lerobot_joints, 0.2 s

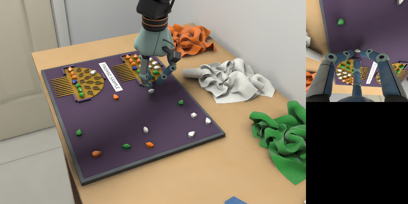R joints -19 50 63 -4 59 -135, 586 214 857, 0 0 -100, -91 41 0, 20, tips 0 -18 146, 15 9 146, -15 9 146. Torso joints 252. Base. Camera 278 -388 1335, 36 69 -63, 90 -43 3
{"j1.pos": -19.5, "j2.pos": 50.2, "j3.pos": 62.9, "j4.pos": -3.6, "j5.pos": 58.5, "j6.pos": -134.6, "grip.pos": 14, "thumb_x.pos": 0.0, "thumb_y.pos": -17.9, "thumb_z.pos": 146.4, "index_x.pos": 15.4, "index_y.pos": 8.7, "index_z.pos": 146.4, "middle_x.pos": -15.4, "middle_y.pos": 8.8, "middle_z.pos": 146.4, "t1.pos": 251.5, "forward.pos": 0.0, "left.pos": 0.0, "turn_left.pos": 0.0}

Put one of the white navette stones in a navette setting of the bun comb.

{"j1.pos": -19.3, "j2.pos": 51.2, "j3.pos": 63.9, "j4.pos": -3.5, "j5.pos": 56.3, "j6.pos": -134.3, "grip.pos": 10, "thumb_x.pos": 0.0, "thumb_y.pos": -16.0, "thumb_z.pos": 145.4, "index_x.pos": 12.5, "index_y.pos": 7.7, "index_z.pos": 145.4, "middle_x.pos": -12.4, "middle_y.pos": 6.9, "middle_z.pos": 145.4, "t1.pos": 251.5, "forward.pos": 0.0, "left.pos": 0.0, "turn_left.pos": 0.0}
